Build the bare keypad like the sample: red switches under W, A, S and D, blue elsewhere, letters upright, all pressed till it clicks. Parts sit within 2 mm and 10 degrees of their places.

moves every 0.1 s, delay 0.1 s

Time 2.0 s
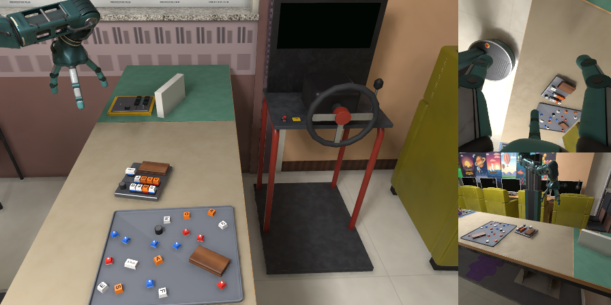C535 R392609490500600500599500483148t500416653i573542653m427542653e363548440

hold
B500500503
B500500511
B500500523
R499500501 B500500535
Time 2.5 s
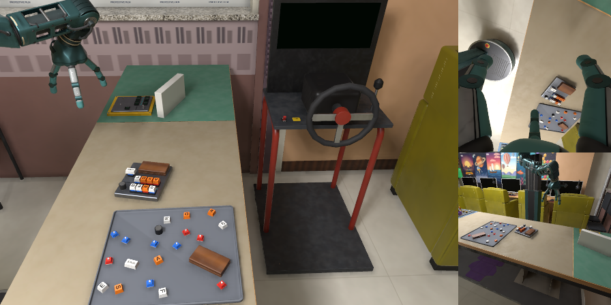C535 R390609491500600500599500485148t500416653i573542653m427542653e362548441

B500500547
B500500556
R499500501 B500500565
B500500572
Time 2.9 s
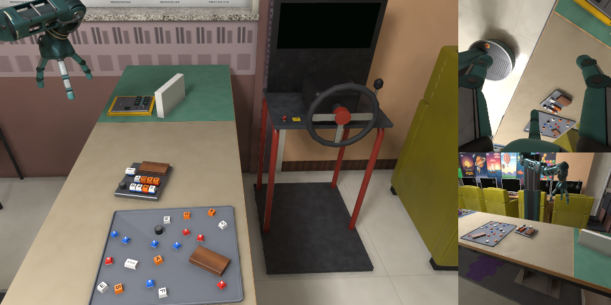C535 R374609505500600500600500498148t500416653i573542653m427542653e355547450

B500500578
R499500500 B500500581
B500500583
B500500584
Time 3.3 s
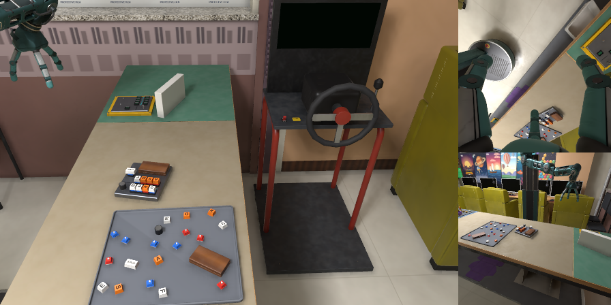C535 R345610522500600500598500520148t500416653i573542653m427542653e339547463

B500500583
B500500580
B500500576
B500500570
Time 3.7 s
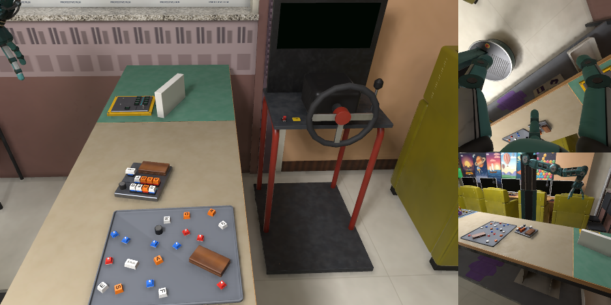C535 R312610532500600500591500542148t500416653i573542653m427542653e319547474

B500500562
B500500552
R501499499 B500500542
R502499499 B500500531
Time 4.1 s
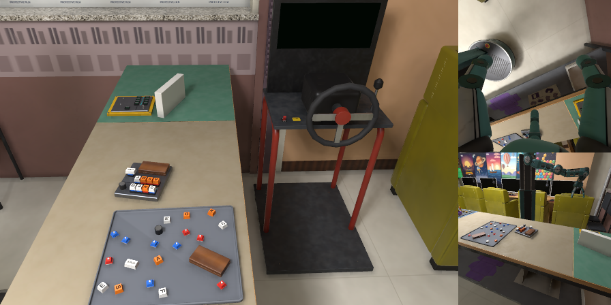C535 R286610534500600500582500557148t500416653i573542653m427542653e303547478

R502500500 B500500519
hold
R502500500
hold
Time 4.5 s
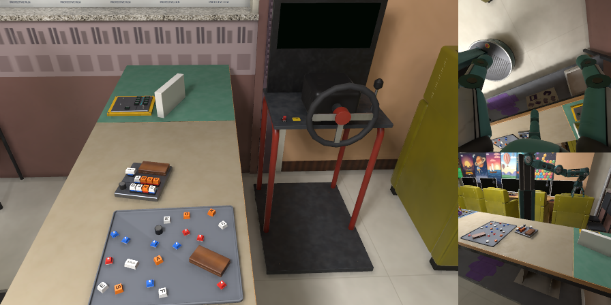C535 R280610534500600500579500561148t500416653i573542653m427542653e297547479

hold
hold
hold
B501500500
B509500500
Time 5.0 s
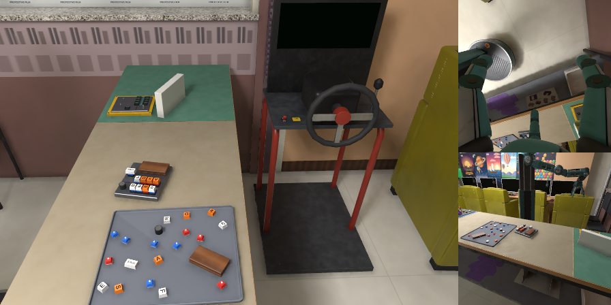C535 R280609534500600500579500561148t500416653i573542653m427542653e297548479

B523500500
B539500501
B552500501
B559500500
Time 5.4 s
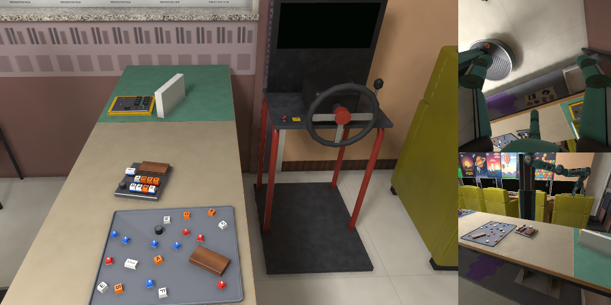C535 R285609538501600500579499561148t500416653i573542653m427542653e304548484

B562500500
B558500500
B550500501
B537500500
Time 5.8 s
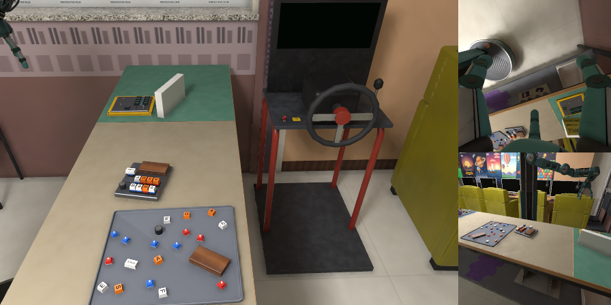C535 R306610554500600500579500561148t500416653i573542653m427542653e323548499

B523500500
hold
hold
hold
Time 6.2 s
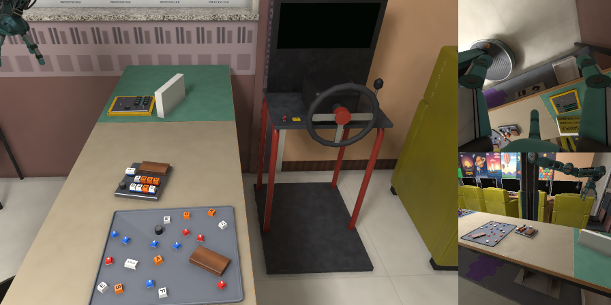C535 R315610561500600500579501561148t500416653i573542653m427542653e331548506

hold
hold
hold
B503500500
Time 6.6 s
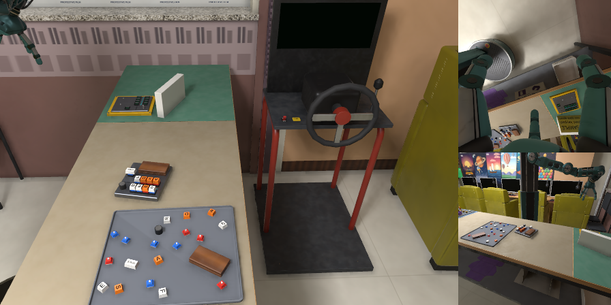C535 R314609560500600500579500561148t500416653i573542653m427542653e331548505

B511500500
B523500500
B537500501
B549500501
